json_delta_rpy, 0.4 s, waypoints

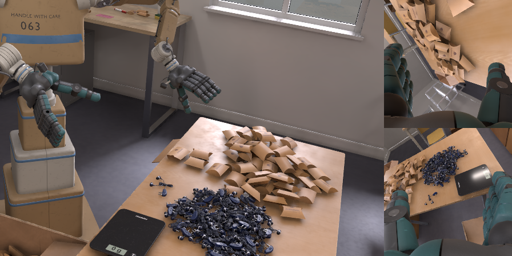R 647 3 339, 53 67 -52, 53 -74 -41, 156, tips 0 -96 181, 43 93 184, 14 93 184, -14 93 184, -43 93 184. L 314 617 201, 52 51 -68, -72 -17 -68, 156, tips 0 97 180, 43 -93 183, 14 -93 183, -14 -93 183, -43 -93 183. Camera 1932 -291 948, -79 44 -43, 43 90 12

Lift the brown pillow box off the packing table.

{"right": {"position": {"x": 0.2, "y": -0.1, "z": -0.1}, "rotation": {"roll": 0.1, "pitch": -0.1, "yaw": 0.0}}, "left": {"position": {"x": -6.2, "y": -26.0, "z": 18.2}, "rotation": {"roll": -12.3, "pitch": -10.5, "yaw": 18.0}}}
